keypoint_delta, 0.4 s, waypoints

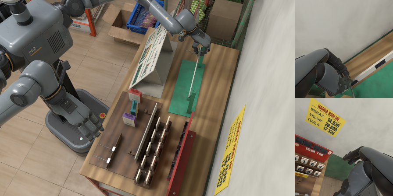R -219 799 346, 0 100 0, 79 0 -61, 96, tips 17 -13 122, 29 106 123, 6 107 125, -18 107 121. L 251 1109 864, -2 100 1, -96 -2 29, 7, tips 17 -34 123, 24 -57 125, 6 -57 124, -13 -42 56. Camera 1323, -2 88 47, 100 2 0

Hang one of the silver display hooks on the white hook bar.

R500500500 L498503498506500503493500506t502486495i499508497m500506497r500500500
